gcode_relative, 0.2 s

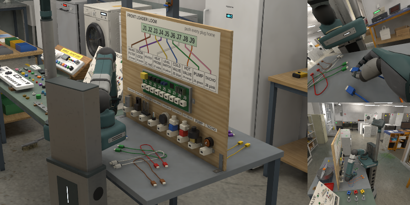R 305 137 52, -21 -88 -43, -97 24 -2, 3, tips 16 35 124, 15 62 125, 7 44 64. Base. Camera -1349 -1437 995, 74 59 -33, 62 -78 -1

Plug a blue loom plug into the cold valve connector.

G91 G1 X6.5 Y13.9 Z35.1 A-1.5 B-5.7 C-1.1 S0.0
M100 (middle) 0.0 1.0 -0.8
